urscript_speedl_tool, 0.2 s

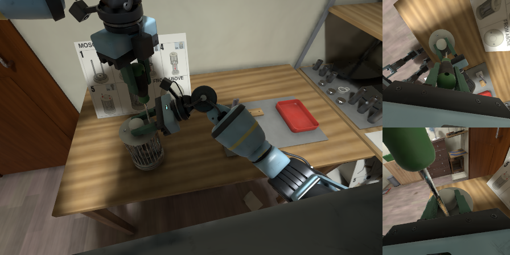R -159 393 314, -93 30 -18, -19 1 98, 40. L -116 248 320, -2 100 1, 52 0 85, 32. Base. Head -12 52. Camera 1339, 0 79 61, 100 0 0

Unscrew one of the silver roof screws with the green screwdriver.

speedl(in_tool([0.000, 0.000, 0.000, 0.00, 0.00, 0.00]), a=5) # right
rq_move(252) # right
speedl(in_tool([0.001, 0.000, -0.080, -0.01, 0.00, 0.05]), a=5) # left
rq_move(255) # left
set_base([0.000, 0.000, 0.00])
set_head([0.00, 0.00])
